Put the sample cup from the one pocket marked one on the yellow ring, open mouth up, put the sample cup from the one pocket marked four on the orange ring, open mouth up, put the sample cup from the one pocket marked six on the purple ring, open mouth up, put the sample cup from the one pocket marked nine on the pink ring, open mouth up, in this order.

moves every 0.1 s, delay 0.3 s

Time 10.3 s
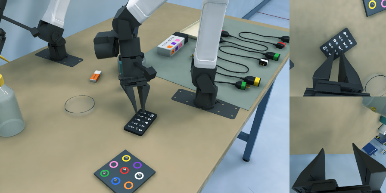C536 R384603436469577444537455418075 L492622399506593463401501487017

L500504503
L499507504
L499508504501501500500
L499507503
L500506502
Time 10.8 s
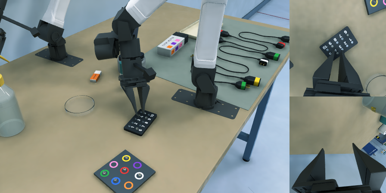C536 R384603436469577444537455418075 L492623400506593463401502488017

hold
hold
L501503501500500500497
hold
L501503501501500499497
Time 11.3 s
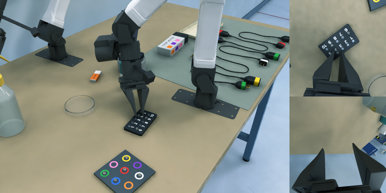C536 R384603436469577444537455418075 L492625400505593463401501489017

hold
L500503502501500500497
hold
hold
hold
